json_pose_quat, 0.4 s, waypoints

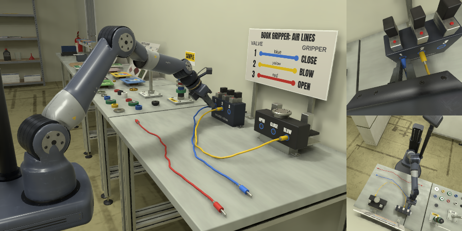R 749 218 70, 67 1 -74, 0 -100 0, 12. Base. Camera 69 -842 411, 40 86 -30, 91 -42 0
{"arm": {"position": [0.749, 0.218, 0.070], "rotation": [0.003, -0.934, -0.001, -0.357], "gripper": 0.012}, "base": [0.000, 0.000, 0.000]}

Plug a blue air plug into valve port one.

{"arm": {"position": [0.760, 0.218, 0.069], "rotation": [0.003, -0.933, -0.001, -0.361], "gripper": 0.000}}
